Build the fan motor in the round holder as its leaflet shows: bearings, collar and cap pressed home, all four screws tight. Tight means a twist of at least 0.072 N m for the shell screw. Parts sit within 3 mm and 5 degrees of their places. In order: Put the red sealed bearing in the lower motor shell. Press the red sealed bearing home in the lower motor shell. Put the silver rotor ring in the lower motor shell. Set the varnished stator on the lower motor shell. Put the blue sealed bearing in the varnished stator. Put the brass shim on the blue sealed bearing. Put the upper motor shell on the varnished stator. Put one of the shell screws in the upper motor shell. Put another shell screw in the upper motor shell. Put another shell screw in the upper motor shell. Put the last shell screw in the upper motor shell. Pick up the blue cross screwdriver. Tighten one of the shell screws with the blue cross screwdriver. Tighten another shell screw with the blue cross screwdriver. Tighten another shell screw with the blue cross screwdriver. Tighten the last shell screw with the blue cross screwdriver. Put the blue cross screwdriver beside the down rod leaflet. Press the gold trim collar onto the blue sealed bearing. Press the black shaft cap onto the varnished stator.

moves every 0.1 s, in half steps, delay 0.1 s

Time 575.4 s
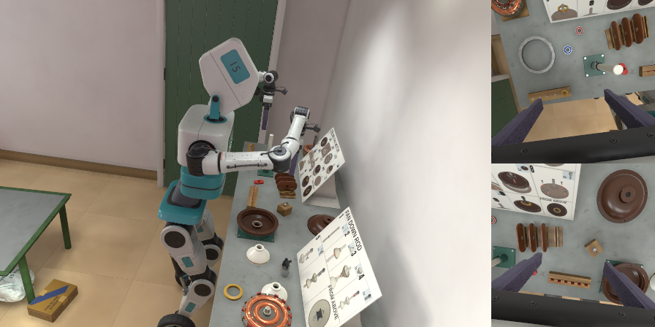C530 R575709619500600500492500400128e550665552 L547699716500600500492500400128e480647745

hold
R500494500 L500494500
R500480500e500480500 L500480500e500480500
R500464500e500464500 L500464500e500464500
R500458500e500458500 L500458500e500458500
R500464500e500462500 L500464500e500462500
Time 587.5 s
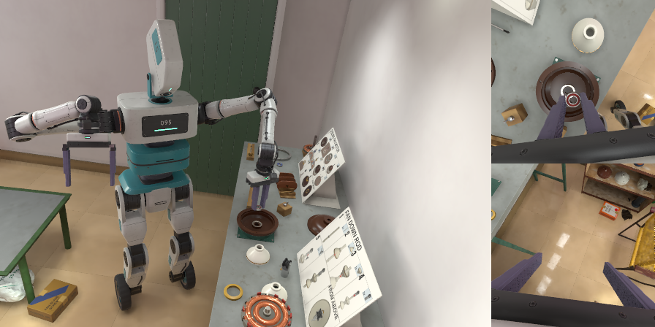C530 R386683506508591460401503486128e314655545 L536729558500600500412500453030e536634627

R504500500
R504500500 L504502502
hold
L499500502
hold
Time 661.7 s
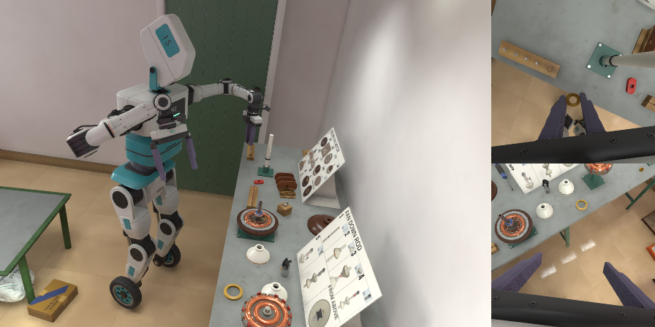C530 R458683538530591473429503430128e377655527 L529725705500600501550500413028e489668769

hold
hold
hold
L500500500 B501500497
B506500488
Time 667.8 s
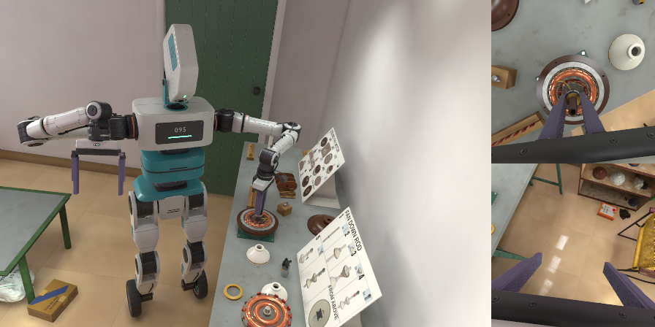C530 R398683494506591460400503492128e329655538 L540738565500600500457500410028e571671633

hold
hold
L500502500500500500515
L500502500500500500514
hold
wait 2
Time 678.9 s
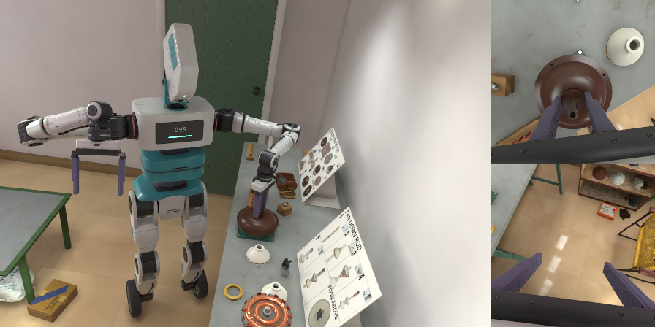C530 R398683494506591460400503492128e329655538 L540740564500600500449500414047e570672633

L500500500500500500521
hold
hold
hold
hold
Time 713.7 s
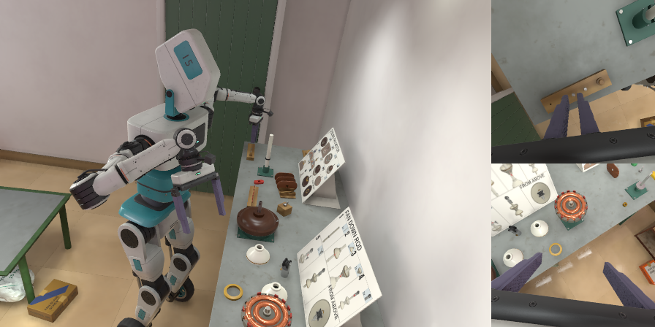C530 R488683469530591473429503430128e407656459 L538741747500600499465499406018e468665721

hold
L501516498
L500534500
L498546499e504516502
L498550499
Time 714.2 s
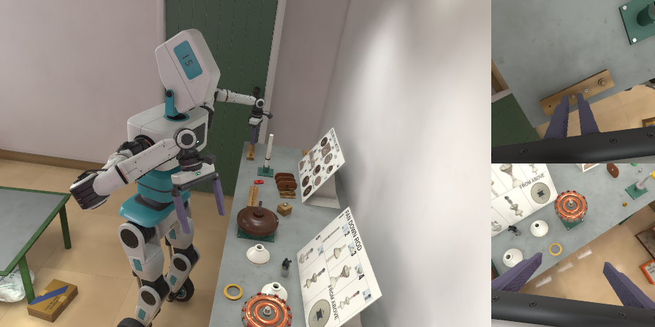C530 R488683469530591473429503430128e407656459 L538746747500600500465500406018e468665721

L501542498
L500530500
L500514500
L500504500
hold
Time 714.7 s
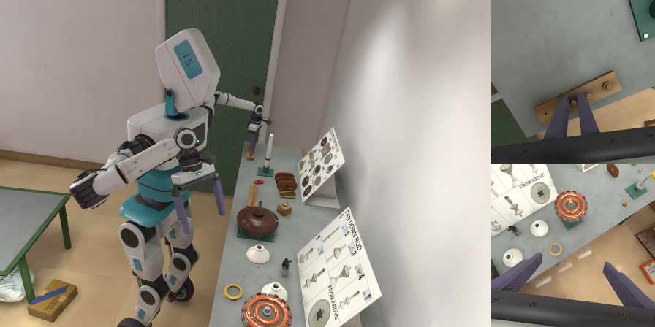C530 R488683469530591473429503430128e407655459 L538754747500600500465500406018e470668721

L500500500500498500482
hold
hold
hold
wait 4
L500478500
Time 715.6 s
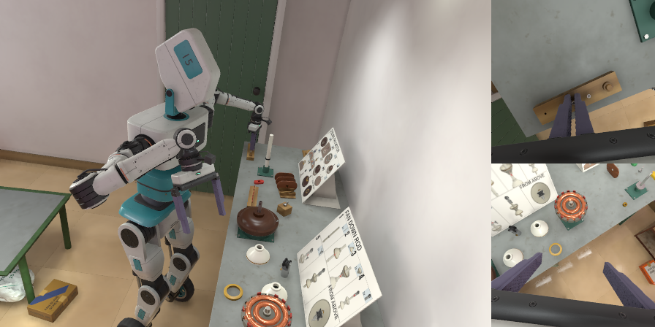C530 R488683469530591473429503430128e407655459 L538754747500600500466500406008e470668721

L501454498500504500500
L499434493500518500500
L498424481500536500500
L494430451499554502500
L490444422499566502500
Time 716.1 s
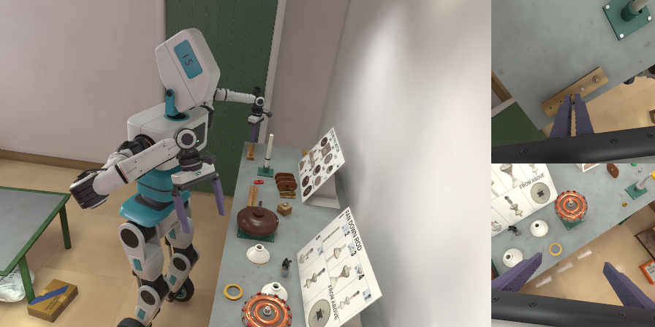C530 R488683469530591472429503430128e407655459 L537739743500600500449500414008e466665721

L490460405499566502500e472500498
L489474396499560502500
L488484393497554501500
L487488390497550501500
L488492388497550501500
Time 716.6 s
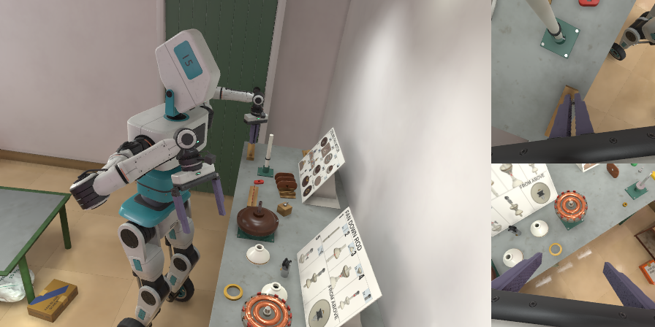C530 R488683469530591472429503430128e407656459 L534730717500600501411500455008e460663720

L488494388497548501500e508506502
L490498389497546501500e521512503
L490500389497546501500
L488500388497546501500
L487500390497546501500
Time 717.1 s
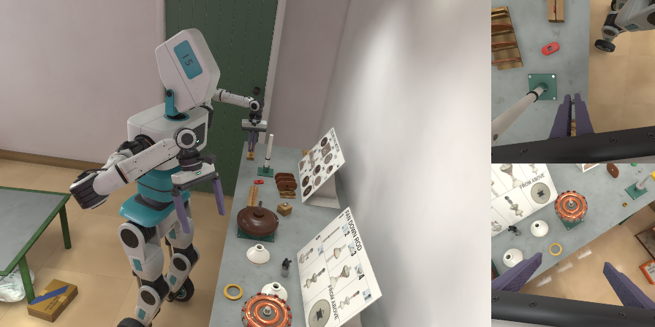C530 R488683469530591472429503430128e407656459 L531729687500600501400500499008e463664721

L487502390497544501500
L489502391497544501500e578512495
L489502391498544499500
L489500391498542499500
L487502390499542502500
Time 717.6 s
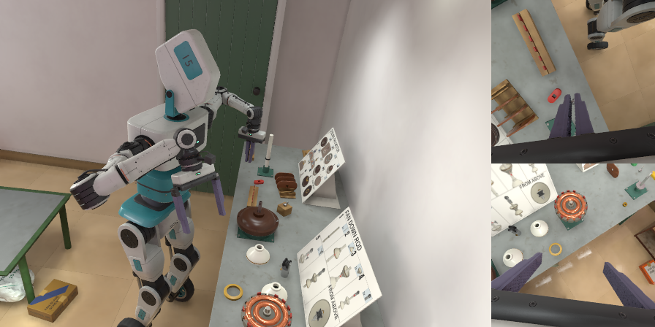C530 R488683469530591472429503430128e407656459 L528729657501600501408500540008e482665720

L489504391499544502500
L489502391497544501500
L488502393497542501500
L488504393498542499500e612512411
L489506391498542499500
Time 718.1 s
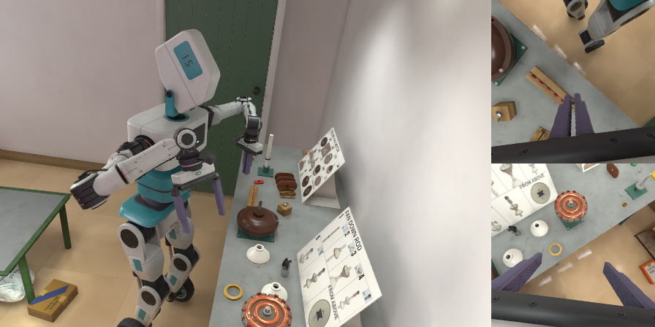C530 R488683469530591472429502430128e407656459 L524730628500600500432499573008e515670705

L489504391498542499500
L487506390499544502500
L489508391497544501500
L488512393498542499500
L488514393498542499500
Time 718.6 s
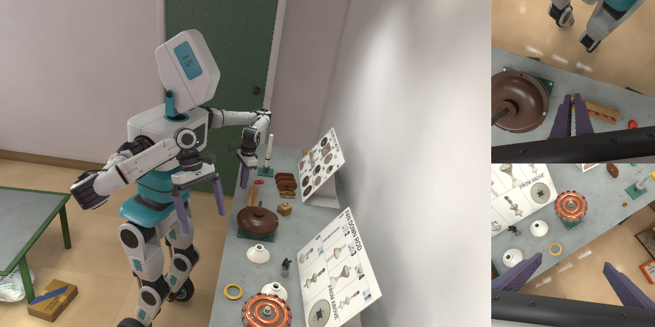C530 R488683469530591472428502430128e407656459 L521732598500600501467499594008e539673673

L488516393498542499500e524506388
L489518397497540501500e514504400
L491518405496538500500
L494518429498528499500
L496514452498518499500
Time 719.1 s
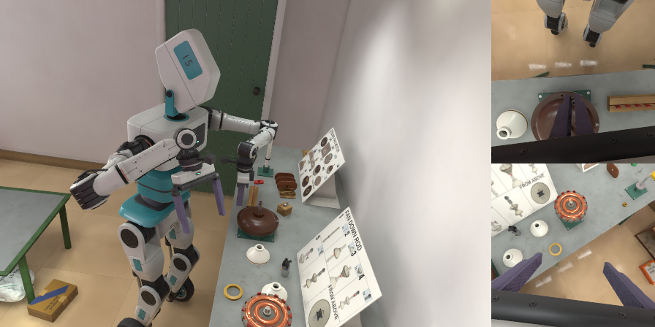C530 R488683469530591472429503430128e407656459 L518737571500600501503499600008e545675643

L500506476497510501500
hold
L502500501498500499500
L500500500
L500502500
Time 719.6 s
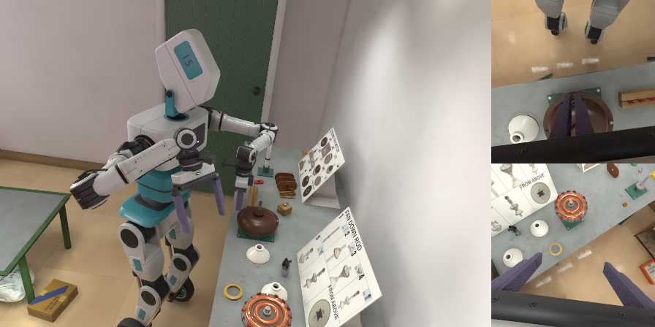C530 R488683469530591473429503430128e407656459 L518738567500600500510500600008e545676637

L498514499
L496526500
L497526501
L500522500
L500520500
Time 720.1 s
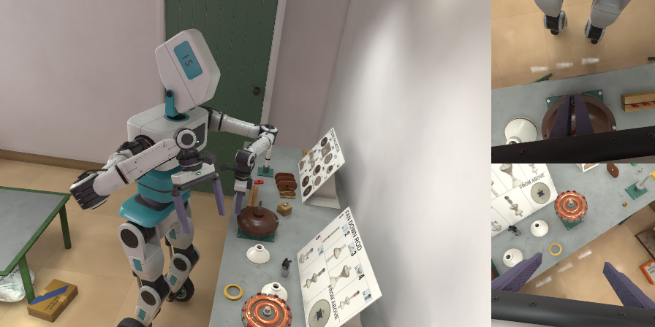C530 R488683469530591473429503430128e407656459 L517742566500600500510500600008e544678636

L500518500
L500516500
L500514500
L500510500
hold
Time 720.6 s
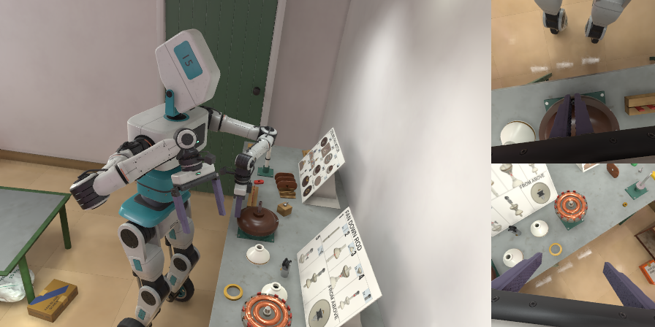C530 R488683469530591473429503430128e407656459 L517747566500600500509500600008e544681637

hold
hold
L500500500
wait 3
L500500500500500500514
L500500500500500500510
hold
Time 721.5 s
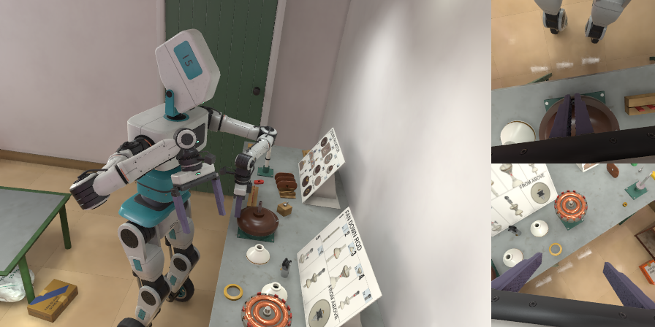C530 R488683469530591473429503430128e407656459 L517747566500600500509500600008e544681637

hold
hold
hold
hold
hold
L499484502500492500500
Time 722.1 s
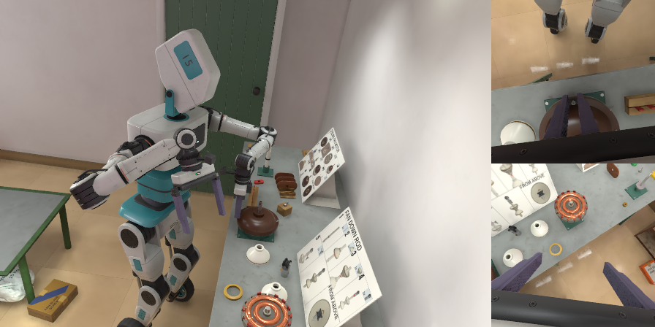C530 R488683469530591473429503430128e407656459 L517747566500600500509500600018e544681637

L498468508500478500500
L501460527500458500500
L503460550500440500500
L505464575500432500500
L507472594502430501500
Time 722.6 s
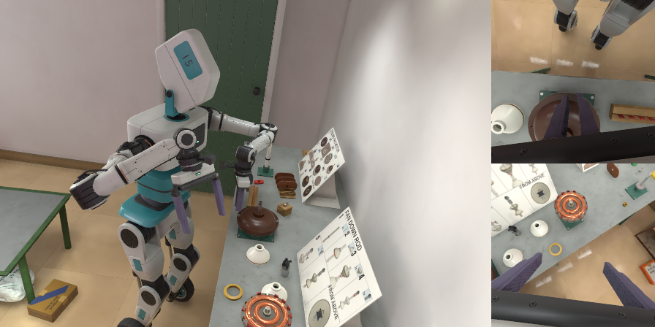C530 R488683469530591473429503430128e407656459 L517739572500600499480501598018e545678642

L508482605502434501500
L509488608502438501500
L509492608502440501500
L509494608501442503500
L510496606502444501500
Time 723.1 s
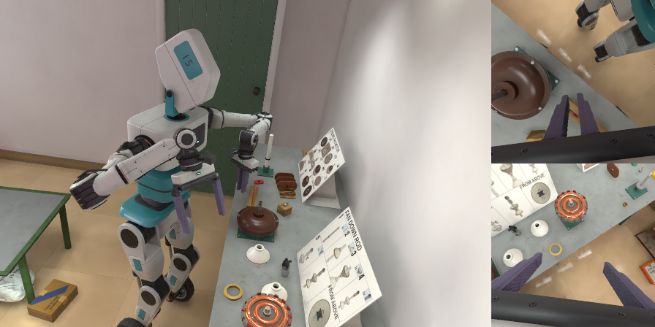C530 R488683469530591473429503430128e407656459 L520733600501600499427501568018e539676672

L512498607502444501500
L512500607502442501500
L512500607502442501500
L512500607502444501500
L512502607502446501500
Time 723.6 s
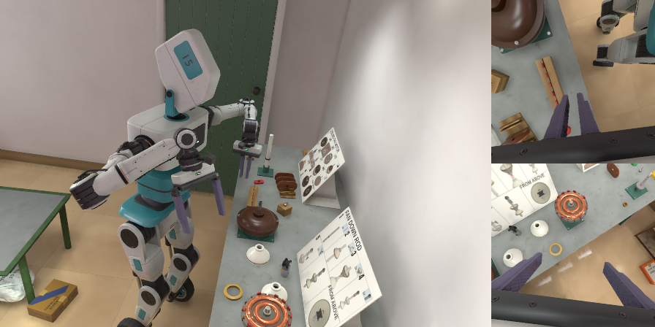C530 R488683469530591473429503430128e407656459 L523733629500600499402501520018e516671704

L512502607502446501500
L512500607502446501500e379478545
L512502607502446501500e389486530
L512502607502446501500e398486519
L510502606503446499500e413484508
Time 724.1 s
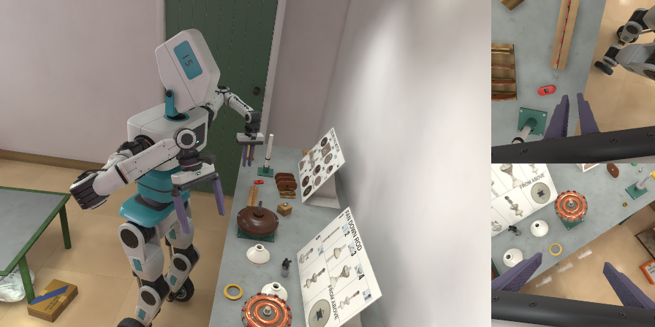C530 R488683469530591473429503430128e407656459 L526733658500600499405499468018e482664720

L510502606503446499500e423490504
L512504607502446501500
L512506607502448501500
L512506607503448499500
L512506607503446499500e470498497
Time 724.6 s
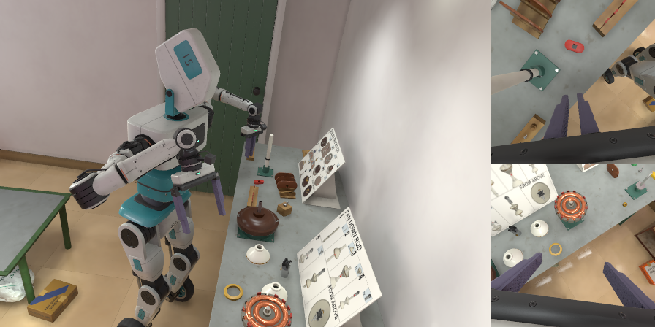C530 R488683469530591473429503430128e407656459 L530734688499600499433499426018e463660721

L512506607501446498500e481506498
L512508605500446500500
L512512605502448501500
L511516604504448500500
L511518600503450499500
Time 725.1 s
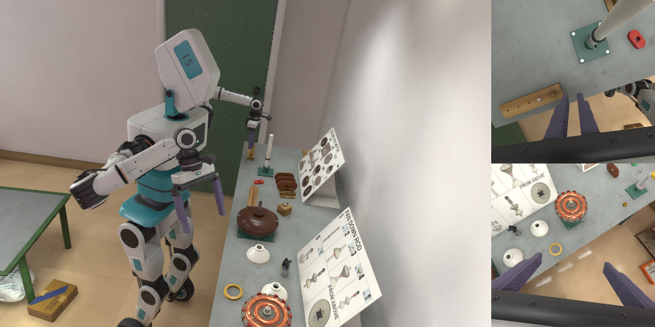C530 R488683469530591473429503430128e407656459 L533736717499600499478499403018e459660720

L511520589501454498500e521510503
L510518569502466501500e519512502
L507512547503478499500
L505506522503488499500
hold
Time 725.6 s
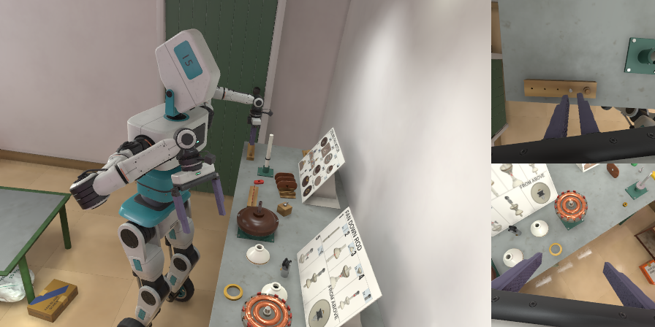C530 R488683469530591473429503430128e407656459 L535741738500600499515499401018e463662721

hold
hold
L503514499
L506532501
L509546500
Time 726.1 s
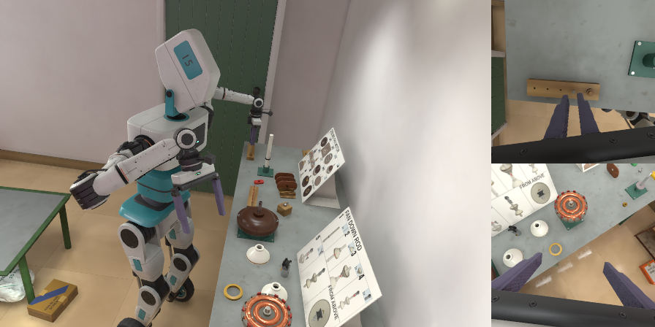C530 R488683469530591473429503430128e407656459 L536742739500600500517500401018e464662721

L509550500
L504542500
L503528499
L500514500
hold
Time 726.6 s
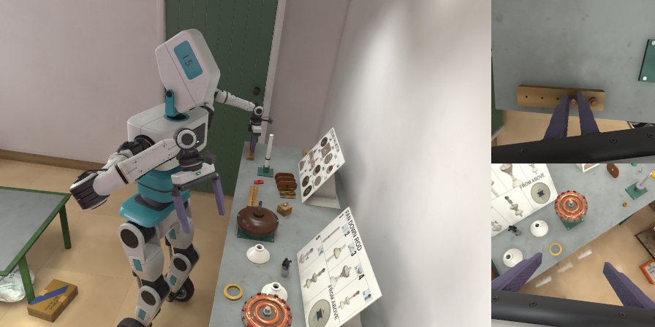C530 R488683469530591473429503430128e407656459 L537754739500600500517500401018e468664721

hold
L500500500500500500482
hold
hold
hold
hold
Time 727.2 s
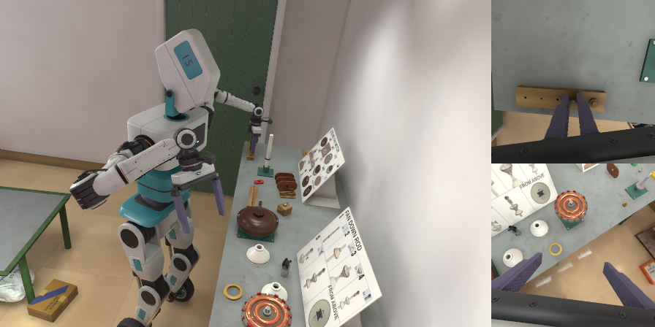C530 R488683469530591473429503430128e407656459 L537754739500600500517500401008e468664721

hold
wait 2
L500478500
L500454500
L499434493500508500500
L501424478500518500500
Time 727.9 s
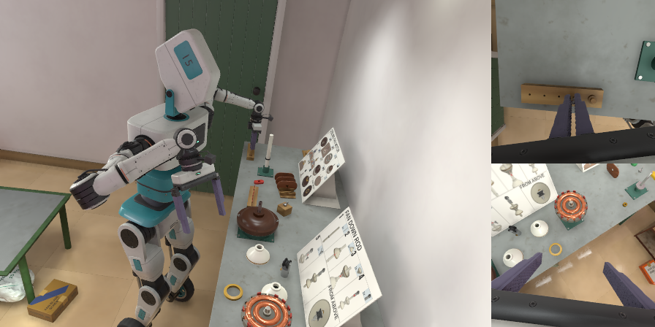C530 R488683469530591472429503430128e407656459 L537748739500600500516500401008e467663721

L503428455499528502500e487492499
L507440428499534502500e489500499
L508454409500534500500e494496499
L508466398500530500500e504496500
L508474393497528501500
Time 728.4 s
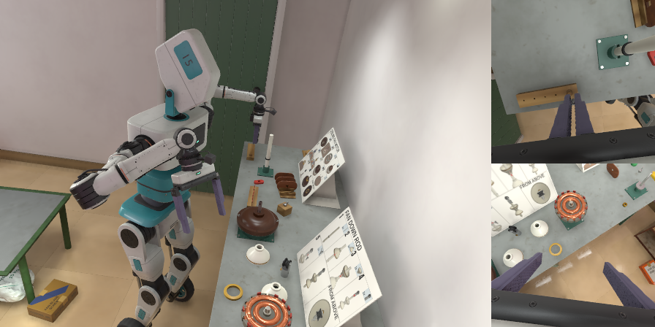C530 R488683469530591472429503430128e407656459 L538731721501600501488501401008e463661721

L511478392497526501500
L513484391497526501500
L514486390497526501500
L514488390498526499500
L513490391500526500500
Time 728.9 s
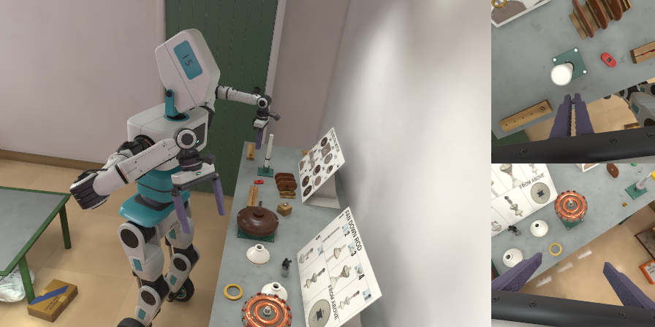C530 R488683469530591472429503430128e407656459 L542726692500600501464501407008e471660721

L515490392500526500500e571518494
L517490393497524501500e585522485
L518492391497524501500
L518494391498526499500
L520494392500526500500
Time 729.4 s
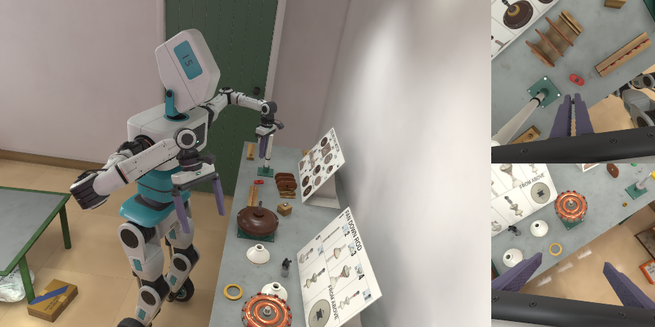C530 R488683469530591472429503430128e407656459 L546723662500600500443501418008e492665717

L522494393500526500500
L522496393498526499500
L522496393498524499500
L522494393498524499500
L522494391500526500500e581506417
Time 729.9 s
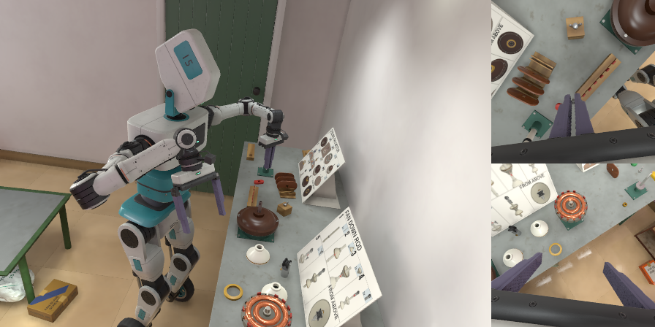C530 R488683469530591472429503430128e407656459 L551722633501600500425501434008e519670702

L520496392500526500500e572506408
Re500498500 L518496391499524497500e563506408
L515502392498524499500
L513502391498526499500
L507502391498528499500e536490404
